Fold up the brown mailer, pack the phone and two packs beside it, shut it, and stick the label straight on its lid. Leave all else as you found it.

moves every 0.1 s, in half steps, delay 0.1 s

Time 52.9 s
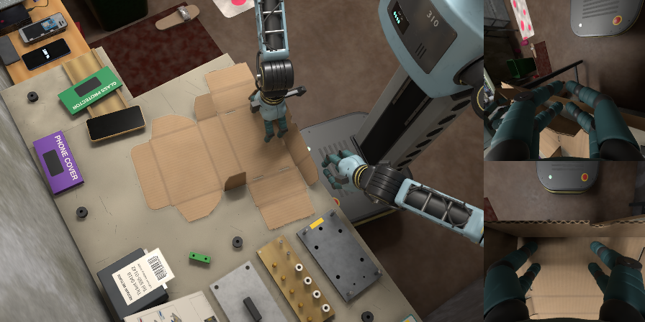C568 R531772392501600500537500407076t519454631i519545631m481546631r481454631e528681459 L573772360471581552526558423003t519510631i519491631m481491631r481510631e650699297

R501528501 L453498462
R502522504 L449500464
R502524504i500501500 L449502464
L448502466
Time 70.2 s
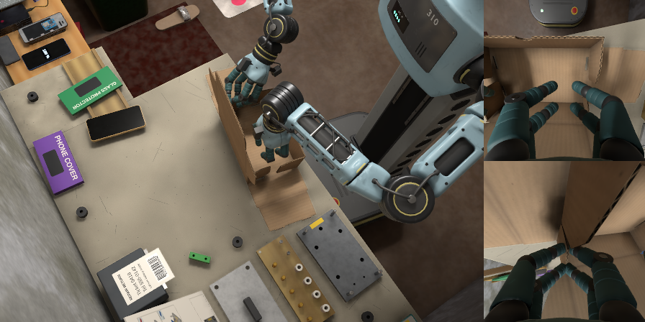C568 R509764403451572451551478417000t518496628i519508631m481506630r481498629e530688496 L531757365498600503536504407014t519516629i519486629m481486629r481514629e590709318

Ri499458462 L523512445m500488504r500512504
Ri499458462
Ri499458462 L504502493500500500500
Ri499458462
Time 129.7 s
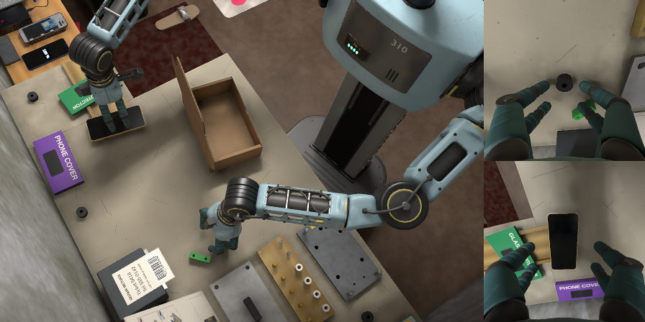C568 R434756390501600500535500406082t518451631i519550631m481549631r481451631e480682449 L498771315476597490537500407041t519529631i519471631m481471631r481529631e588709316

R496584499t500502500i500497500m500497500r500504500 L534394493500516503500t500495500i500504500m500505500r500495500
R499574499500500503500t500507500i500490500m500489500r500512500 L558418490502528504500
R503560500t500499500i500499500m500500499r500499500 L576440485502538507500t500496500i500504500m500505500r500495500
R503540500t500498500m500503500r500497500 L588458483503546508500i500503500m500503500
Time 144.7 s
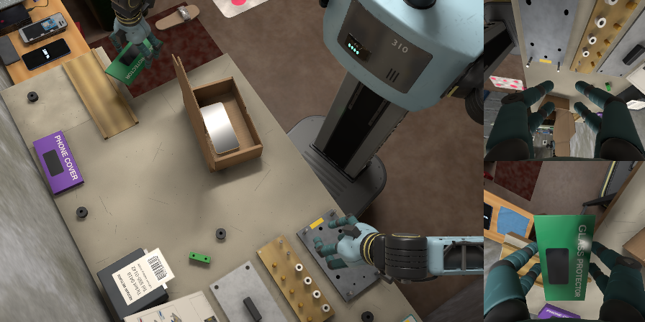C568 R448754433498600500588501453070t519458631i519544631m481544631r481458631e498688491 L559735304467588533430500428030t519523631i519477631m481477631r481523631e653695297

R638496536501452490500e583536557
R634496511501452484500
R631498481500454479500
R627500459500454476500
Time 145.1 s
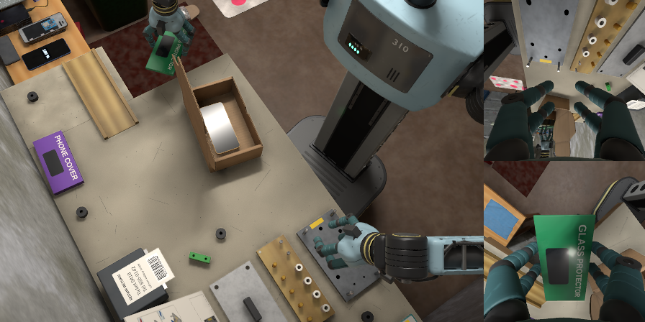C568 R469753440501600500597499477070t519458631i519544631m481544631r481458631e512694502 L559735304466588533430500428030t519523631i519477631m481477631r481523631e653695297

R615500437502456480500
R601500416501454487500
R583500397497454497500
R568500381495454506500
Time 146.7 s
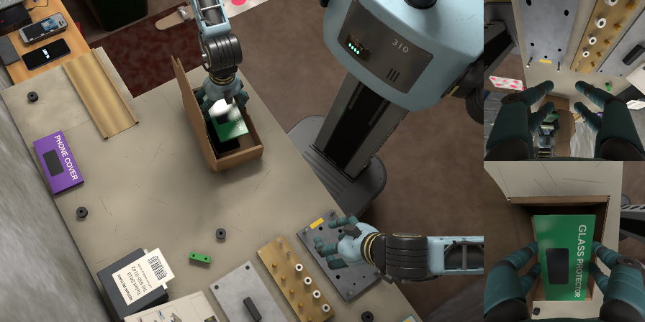C568 R500756394500600499593500537070t519458631i519544631m481544631r481458631e483681466 L559735304466588533430500428030t519523631i519477631m481477631r481523631e653695297

R498572490500498500500
R497582489
R500574492
R500560494
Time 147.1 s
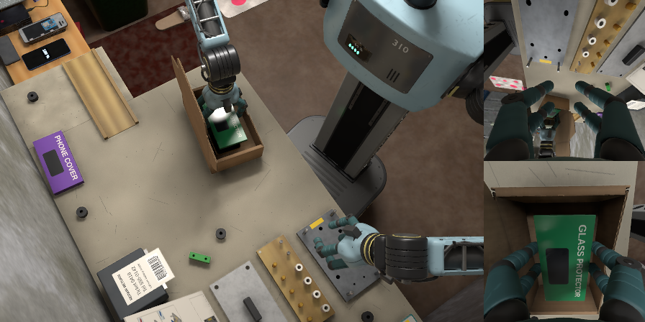C568 R500765392500600500593500537070t519458631i519544631m481544631r481458631e482683462 L559736304466588533430500428030t519523631i519477631m481477631r481523631e653695297

R501540499
hold
Rt500504500i500493500m500493500r500507500
Rt500501500i500501500m500501500r500501500
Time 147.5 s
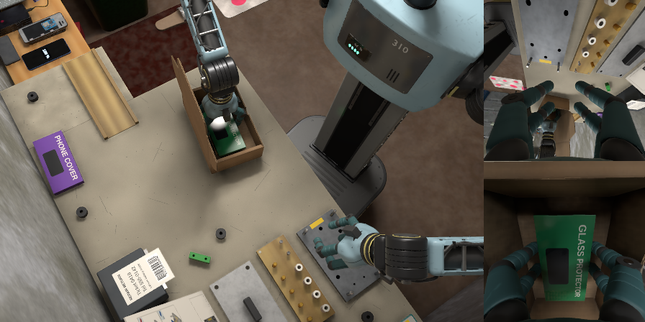C568 R500773391500600500593500537070t519458631i519544631m481544631r481458631e481686459 L559736304466588533430500428030t519523631i519477631m481477631r481523631e653695297

Rt500498500i500502500m500502500r500498500
Rt500496500i500504500m500504500r500496500
Rt500494500i500504500m500504500r500494500
Rt500495500i500504500
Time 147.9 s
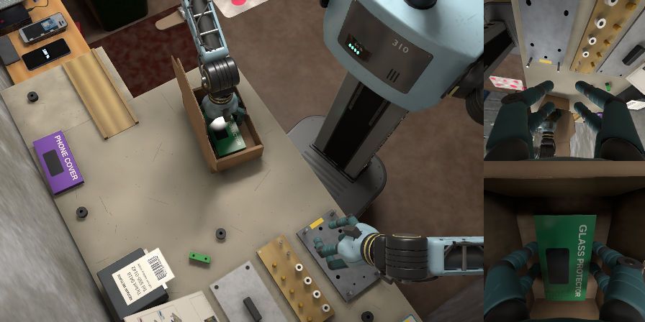C568 R500773391500600499593500538075t519455631i519547631m481547631r481455631e481686459 L559736304466588533430500428030t519523631i519477631m481477631r481523631e653695297

Ri500501500m500501500r500497500
Rt500499500r500499500
hold
Rt500501500
R501476501
R501432501e505474518
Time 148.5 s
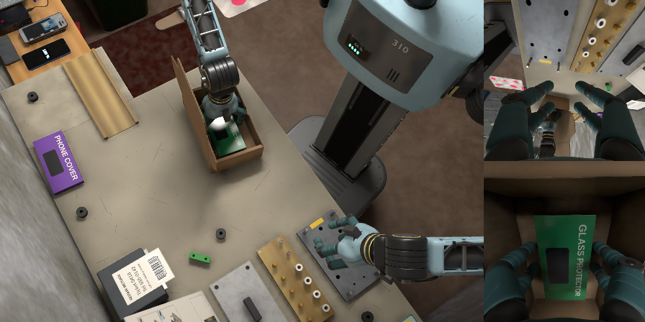C568 R500773391500600499593500538082t519451631i519549631m481549631r481451631e481686459 L559736304466588533430500428030t519523631i519477631m481477631r481523631e653695297

R502398510e510466536
R505386524
R504406552501504499500
R498438585501510496500
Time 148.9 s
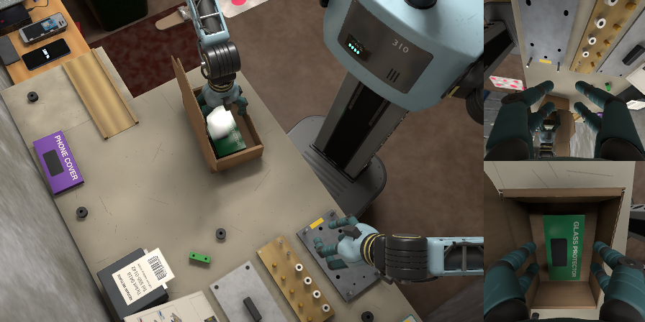C568 R500759393500600499593501537082t519451631i519549631m481549631r481451631e482682463 L559736304466588533430500428030t519523631i519477631m481477631r481523631e653695297

R488470608502520491500t500491500i500509500m500509500r500491500
R478490621504532487500
R470500622506540484500
R466502620506546481500e597552608
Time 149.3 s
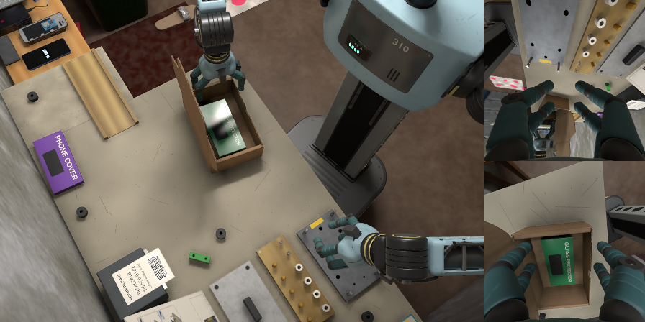C568 R498753409504600499596496527096t519444631i519556631m481556631r481444631e490685482 L559736304466588533430500428030t519523631i519477631m481477631r481523631e653695297

R461504616506546484500
R457504610504546487500
R446504597501546496500
R434502584499544504500
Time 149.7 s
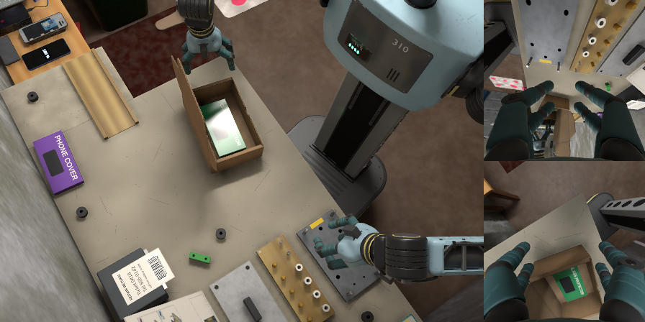C568 R491753426512599499599488503099t519443631i519558631m481558631r481442631e506692498 L559736304466588533430500428030t519523631i519477631m481477631r481523631e653695297

R422502570498544514500e554518530
R412500558497542521500e539516520
R407500542497544524500e520514508
R402500527497544524500
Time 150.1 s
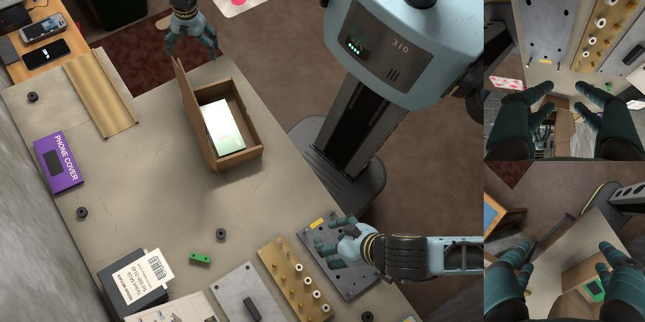C568 R479754437506600495598494480099t519442631i519558631m481558631r481442631e515696504 L559736304466588533430500428030t519523631i519477631m481477631r481523631e653695297

R400502506497546521500t500491500i500508500m500508500r500492500
R399504480495546517500
R398504458496548513500t500494500
R397504441495550509500
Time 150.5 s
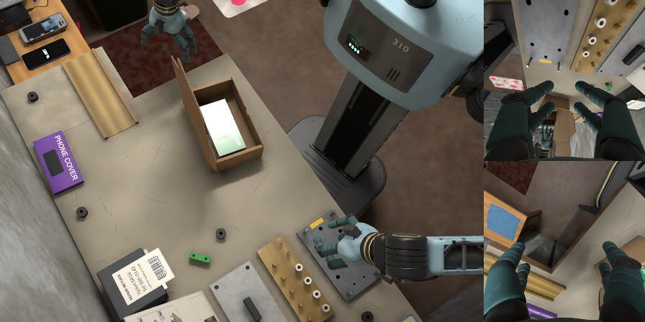C568 R463754437494600493590502457112t519434631i519565631m481565631r481436631e513696503 L559735304466588533430500428030t519523631i519477631m481477631r481523631e653695297

R395504431495550506500r500499500
R396504427495550506500
R396504424495550506500
R396504424495552506500
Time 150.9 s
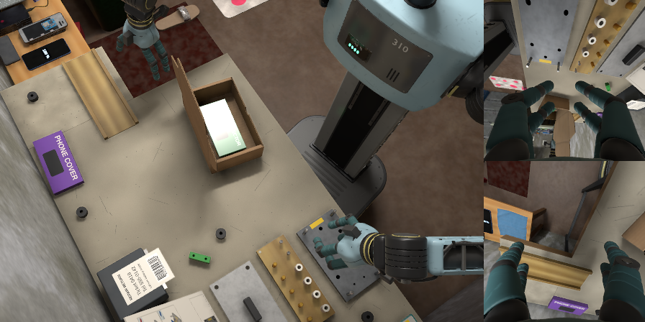C568 R447755427490599493576503435112t519434631i519566631m481566631r481434631e499689493 L559736304466588533430500428030t519523631i519477631m481477631r481523631e653695297

R396506424493552505500
R396512424493552505500
R397524422493550505500
R397538422495550506500
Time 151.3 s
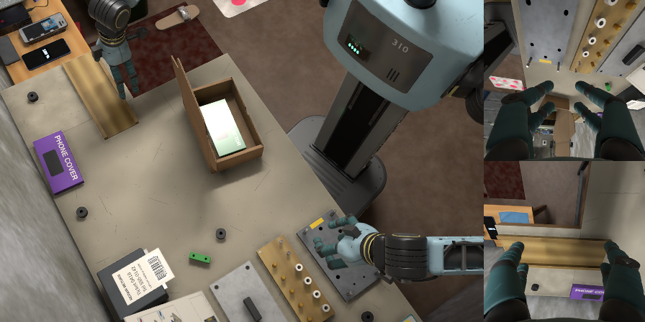C568 R430757415487599494555502416112t519434631i519566631m481566631r481434631e487684477 L559736304466588533430500428030t519523631i519477631m481477631r481523631e653695297

R415540433495542506500
R446530456496528504500
hold
R493504493
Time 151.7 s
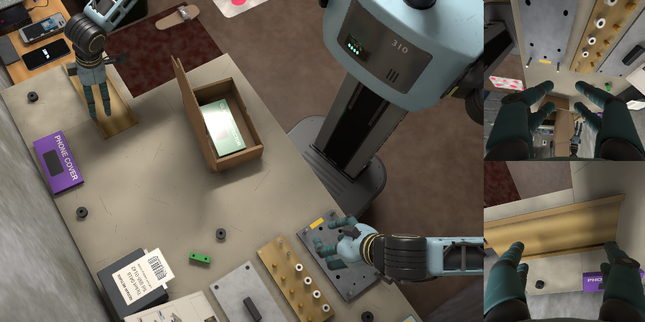C568 R418763405485599495536501407112t519434631i519566631m481566631r481434631e481684458 L559736304467588533430500428030t519523631i519477631m481477631r481523631e653695297

hold
hold
hold
B501500501
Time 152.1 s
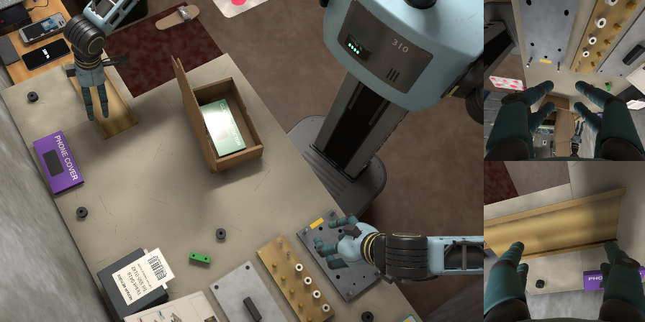C568 R417763405484598494535500406112t519434631i519566631m481566631r481434631e480685457 L559735304466588533430500428030t519523631i519477631m481477631r481523631e653695297

B508498509
B521495524
B533492539
B540491546
